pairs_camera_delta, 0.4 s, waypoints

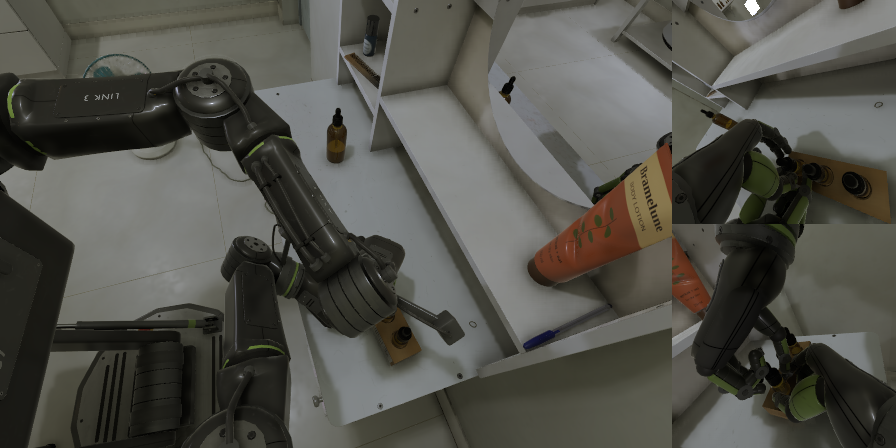R 64 117 581, 76 -7 64, 45 78 -45, 7, tips 15 33 123, 16 65 125, 7 45 62, -10 43 56, -22 41 51. L 70 99 553, -5 51 86, -42 77 -48, 27, tips 15 -26 124, 24 -68 125, 6 -68 125, -10 -40 66, -21 -39 59. Base. Camera 594, 4 -51 -86

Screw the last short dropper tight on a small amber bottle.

R: position x=+0 y=+2 z=+2 rotation rx=-0.4 ry=-0.2 rz=+0.1 grip=-7 thumb thumb_x=+2 thumb_y=+39 thumb_z=-21 index index_x=+9 index_y=-45 index_z=-28 middle middle_x=+0 middle_y=+0 middle_z=+0 ring ring_x=+0 ring_y=-1 ring_z=+0 little little_x=+1 little_y=+0 little_z=+0 | L: position x=+0 y=+0 z=+0 grip=-3 thumb thumb_x=+0 thumb_y=-3 thumb_z=+0 index index_x=+0 index_y=+2 index_z=+0 middle middle_x=+0 middle_y=+2 middle_z=+0 ring ring_x=+0 ring_y=+0 ring_z=-1 little little_x=+0 little_y=+0 little_z=+0 | base forward=+0 left=+0 turn_left=+0.0
